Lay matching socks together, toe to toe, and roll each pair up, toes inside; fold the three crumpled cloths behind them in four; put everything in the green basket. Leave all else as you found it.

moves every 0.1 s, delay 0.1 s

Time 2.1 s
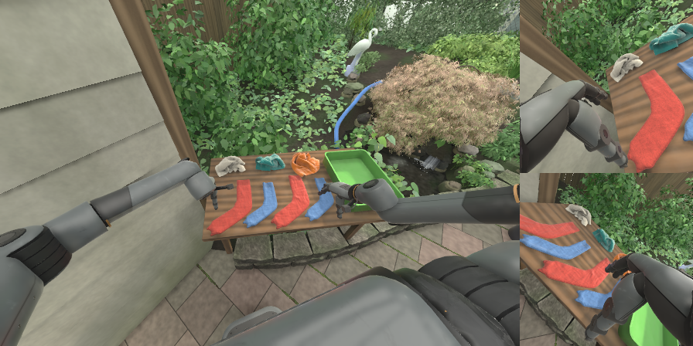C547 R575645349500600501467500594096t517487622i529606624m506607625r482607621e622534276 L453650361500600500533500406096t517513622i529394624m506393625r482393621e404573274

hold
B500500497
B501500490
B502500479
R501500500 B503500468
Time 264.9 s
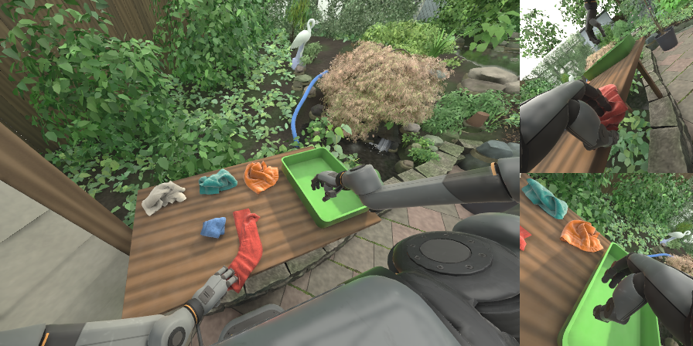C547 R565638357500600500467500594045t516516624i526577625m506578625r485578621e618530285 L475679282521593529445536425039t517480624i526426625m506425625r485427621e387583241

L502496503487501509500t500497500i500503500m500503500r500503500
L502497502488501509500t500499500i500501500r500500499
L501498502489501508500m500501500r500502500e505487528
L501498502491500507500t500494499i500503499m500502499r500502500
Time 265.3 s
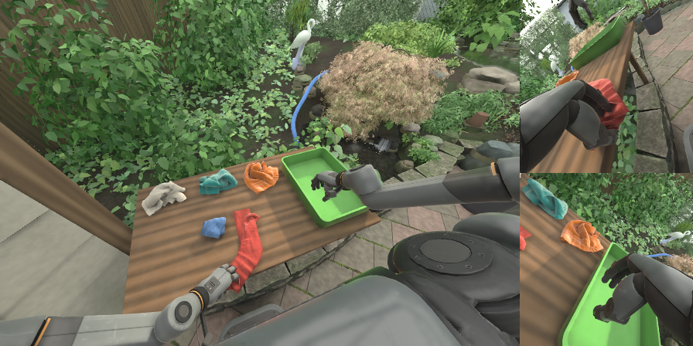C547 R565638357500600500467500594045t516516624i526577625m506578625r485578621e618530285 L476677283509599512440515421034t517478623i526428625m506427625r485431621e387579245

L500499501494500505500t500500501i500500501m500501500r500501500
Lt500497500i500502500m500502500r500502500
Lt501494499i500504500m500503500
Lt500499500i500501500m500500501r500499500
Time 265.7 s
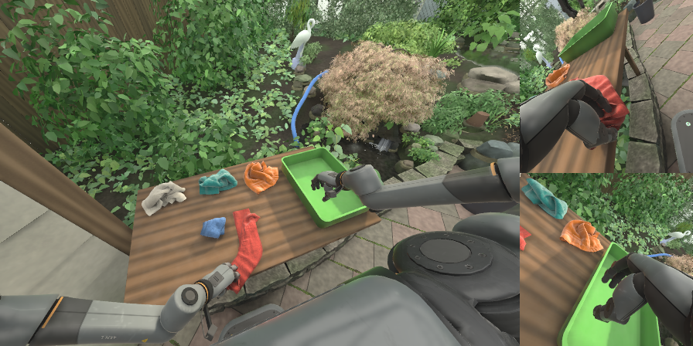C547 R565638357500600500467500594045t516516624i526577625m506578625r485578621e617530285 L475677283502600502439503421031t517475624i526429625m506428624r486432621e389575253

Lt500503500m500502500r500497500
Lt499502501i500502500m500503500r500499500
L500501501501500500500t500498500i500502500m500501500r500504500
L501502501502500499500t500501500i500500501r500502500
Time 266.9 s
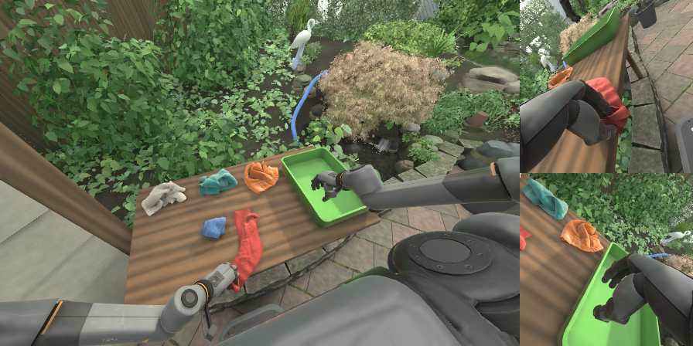C547 R565638357500600500467500594045t516516624i526577625m506578625r485578621e618530285 L477677284505600506439508421016t517470623i525438624m506437624r486439621e389577251

L500501502t500496500i500504500m500504501
L500501502t500495500i500505500m500504501r500505500
L500501502t500494500i500505500m500505500r500505500
Lt500494500i499506500m500506500r500505500
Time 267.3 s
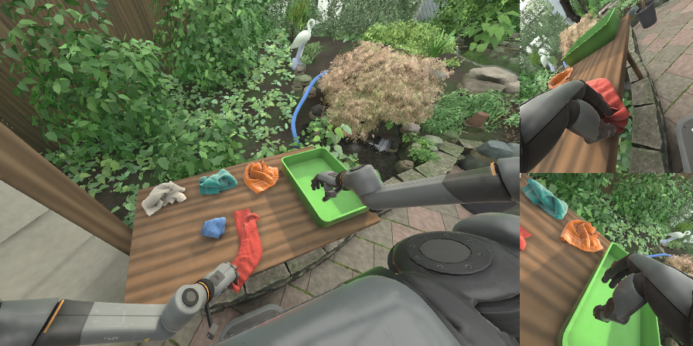C547 R565638357500600500467500594045t516516624i526577625m506578625r485578621e618530285 L477677285505600506439508421010t517468624i524442625m506441625r487443621e389577251

Lt500497499i499507499m500506499r501506500
Li499507499m500506499r501506500
Li499507498m500507499
Lt500496499
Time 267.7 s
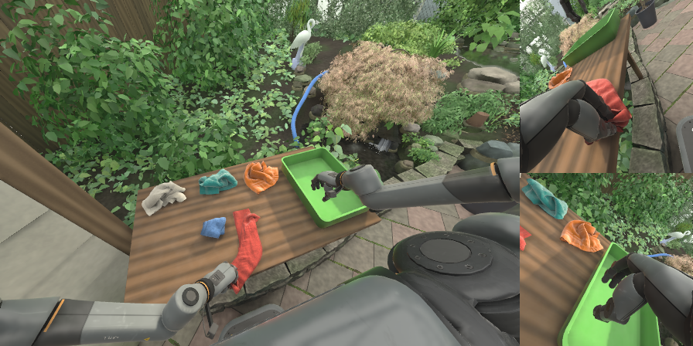C547 R565638357500600500467500594045t516516624i526577625m506578625r485578621e618530285 L477677285505600506439508421007t517469625i524447625m506445625r487449622e389577252

Lt500493498i500503499m500501499r500502499
Lt501485496i499506498m500503498
Lt502478493i499510496m500505497
Lt502476492i499512495m500506497
L500502501499499501500
L501500502497499503500
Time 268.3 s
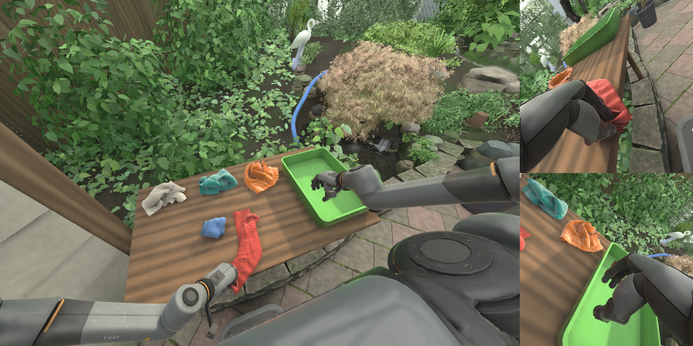C547 R565638357500600500467500594045t516516624i526577625m506578625r485578621e618530285 L477677285505600506439508421004t517468624i524449625m506447625r487452621e389577252

L501499503494500505500
L502498505491500506500
L503496506490500508500
L503496505489500509500e519478539
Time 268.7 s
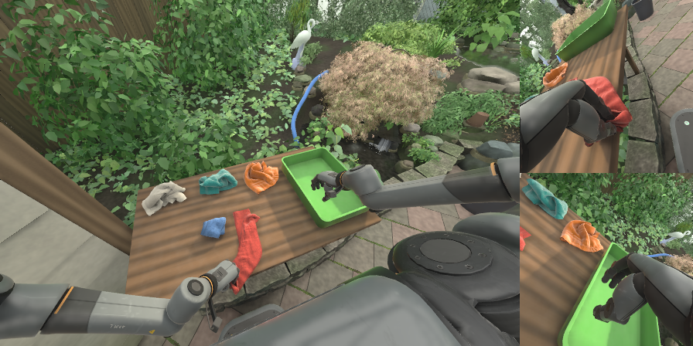C547 R565638357500600500467500594045t516516624i526577625m506578625r485578621e618530285 L478676286499600498439497421004t517468624i524449625m506447625r487452621e392574259

L503496505487500509500
L503495505487500510500
L504495504487500510500
L503496504488500510500
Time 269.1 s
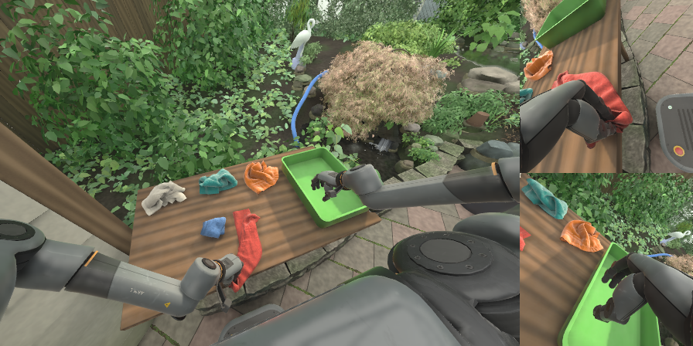C547 R565638357500600500467500594045t516516624i526577625m506578625r485578621e618530284 L478674287485597480441475423003t517468624i524450625m506447624r487452621e401564275

L503496504489500509500
L503496503490500508500
L502497503491500506500e529481518
L501498502495500503500
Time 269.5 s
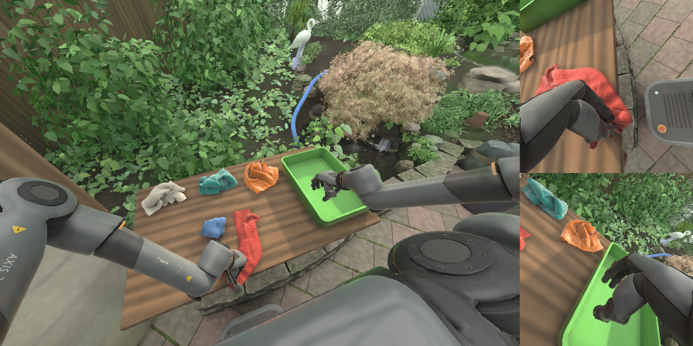C547 R565638357500600500467500594045t516516624i526577625m506578625r485578621e618530285 L479672288472589465445455429003t517468624i524450625m506447624r487452621e414554287

hold
hold
hold
hold
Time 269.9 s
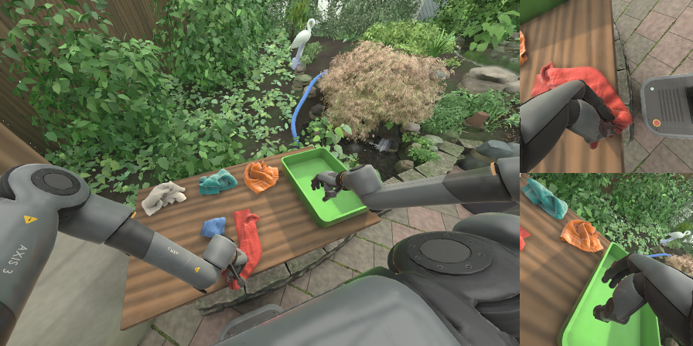C547 R565638357500600500466500594045t516516624i526577625m506578625r485578621e618530285 L479672289470587461447450431003t517468624i524450625m506447624r487452621e418551289

L501500502497500503500e508497504
L503500505493500506500e518496508
L505499508491500507500e522495509
L506498509490500508500e526496509
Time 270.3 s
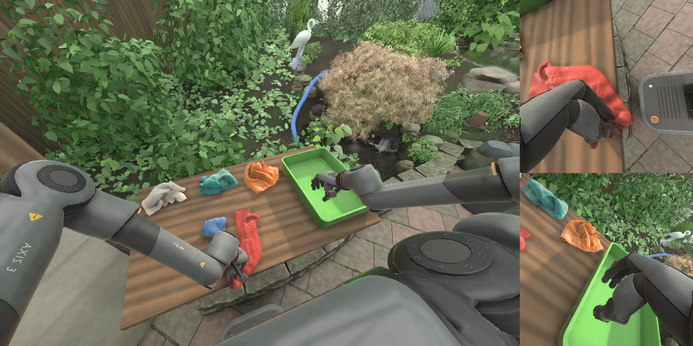C547 R565638357500600500467500594045t516516624i526577625m506578625r485578621e618530285 L479672290466583457449445434003t517468624i524450625m506447624r487452621e422550291

L506499508489500508500e530498509
L506500508489500508500e528502507
L506501508489500508500e517514502
L505502507490500508500e510523499
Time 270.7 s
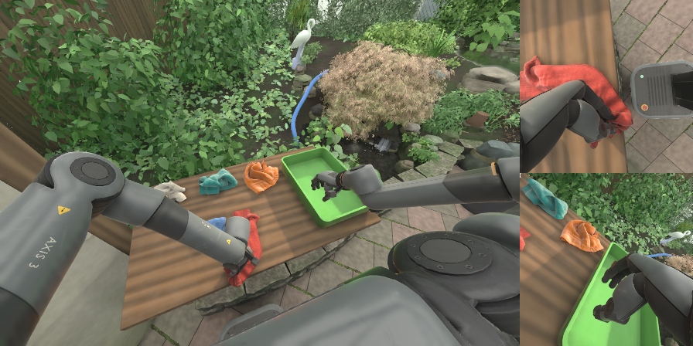C547 R565638357500600500467500594045t516516624i526577625m506578625r485578621e618530285 L481671293457571445456430444003t517468624i524450625m506447624r487452621e433550294

L504503507490500508500e508527497
L504503508491500507500e509528496
L503503507492500506500
L503503504493500505500
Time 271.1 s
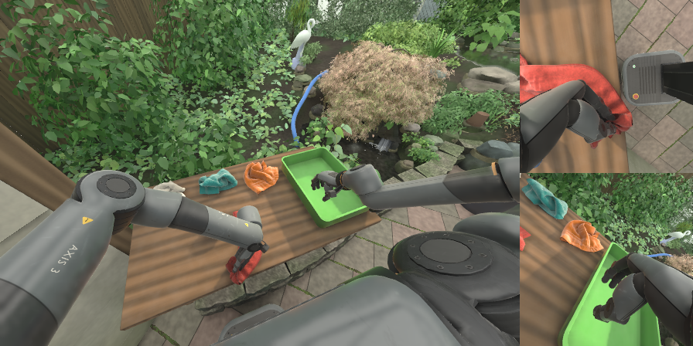C547 R565638357500600500467500594045t516516624i526577625m506578625r485578621e618530285 L483672296450557435465418455002t517467624i524450625m506447624r487452621e438561293

L503502502
hold
hold
hold
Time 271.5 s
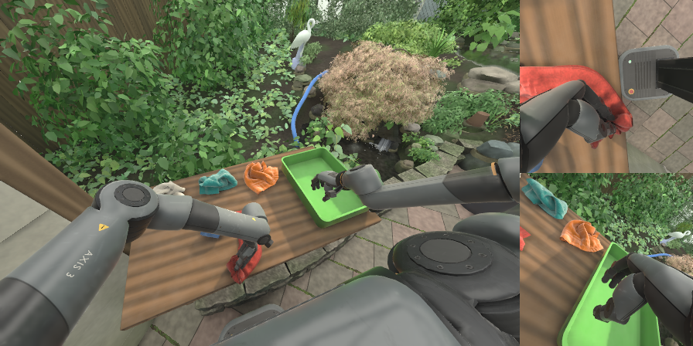C547 R565638357500600500467500594045t516516624i526577625m506578625r485578621e617530285 L484673297447550431469413461002t517467624i524450625m506447624r487452621e441565292

hold
L499500501503500499500
L500500501505500497500t502482494i499507497m500503498r500498500
L500500500507500494500t501491497i500498499m500498499r499492500
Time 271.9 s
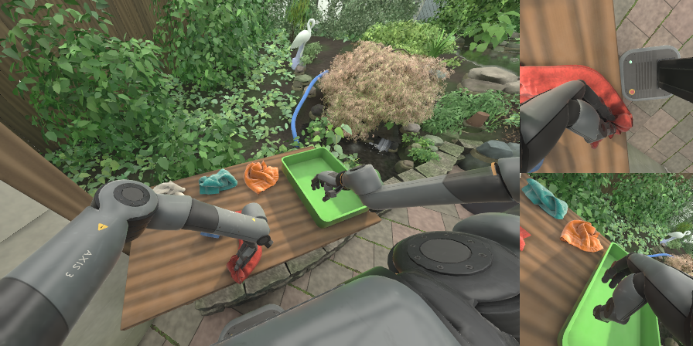C547 R565638357500600500467500594045t516516624i526577625m506578625r485578621e618530285 L484673297448552432468414459002t517467624i524450625m506447624r487452621e441564293

L500500500509500493500t500495499i501494500m500496500e481493499
L499500500511500492500t500502500i501489500m500492501r499491500
L500500500511500491500t500499500i501493500m500496501
L500500500512500491500t500505500i501491500m500492500r499491500
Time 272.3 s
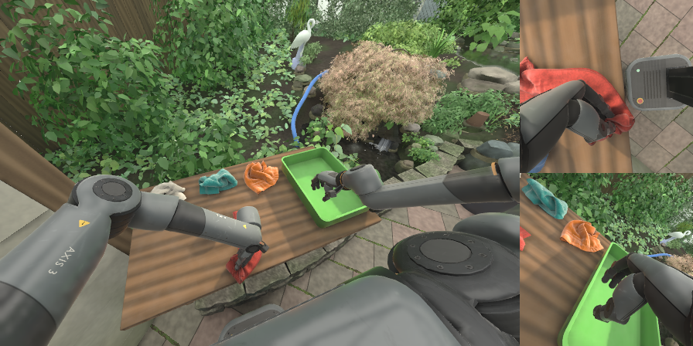C547 R565638357500600500467500594045t516516624i526577625m506578625r485578621e618530285 L484673298453565440460424448006t517466624i524443625m506442625r487445621e434561292

L500500500512500491500t500502500i500498500m500498500r500496500
L499501499512500491500t500506500i500495500m500495500r499493500
L499501499512500491500t500502500i500499500m500499500r500498500
L499501499511500491500t500504500i500497500m500497500r500496500
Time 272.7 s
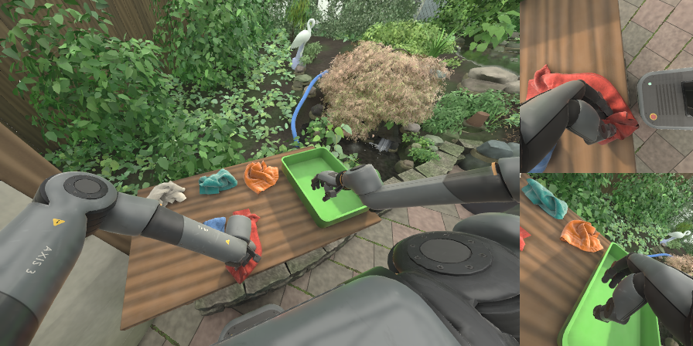C547 R565638357500600500467500594045t516516624i526577625m506578625r485578621e618530285 L484674298463581454451441436016t517469624i525437625m506437625r486437621e425558291

L499500499511500490500t500502500i500499500
L499501499512500490500t500503500i500498500m500497500r500497500
L499501499513500490500
L499501499513500490500t500503500i500498500m500498500r500498500
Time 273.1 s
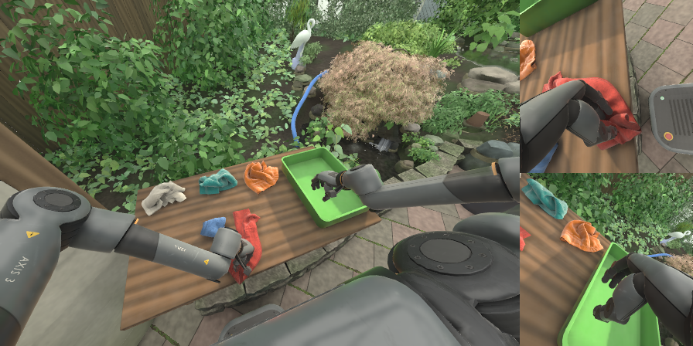C547 R565638357500600500467500594045t516516624i526577625m506578625r485578621e618530284 L485674299476592468444460427023t517473624i525434625m506434625r486433621e413562284

L498501499513500491500t500503500i500498500r500498500
L498501499513500491500i500498500m500499500
L499501500513500490500
L498501499513500490500
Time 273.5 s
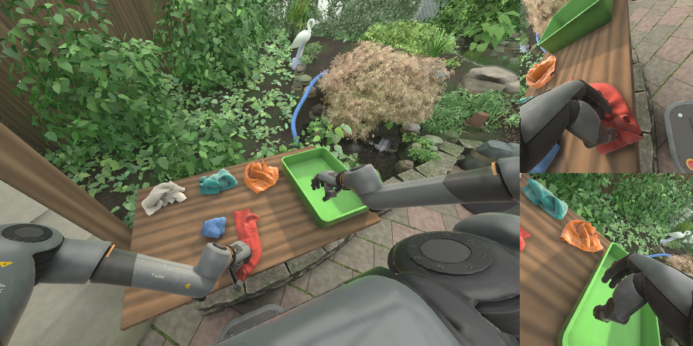C547 R565638357500600500467500594045t516516624i526577625m506578625r485578621e618530285 L485674299490599487440483422028t517476624i525432625m506432625r485431621e402571272

L497500498513500490500r500501500
L497500498514500490500t501499500i500501500e485523458
L496501498514500490500m500501500
L496502498512500491500t501498500
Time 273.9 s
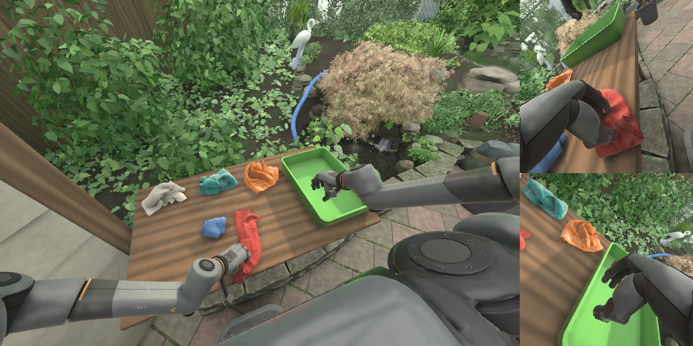C547 R565638357500600500466500594045t516516624i526577625m506578625r485578621e618530285 L485674298505600506439508421029t517477624i526431625m506431625r485431621e394581256

L496503499509500493500
L498504500
L499504501502500499500t500499500
hold
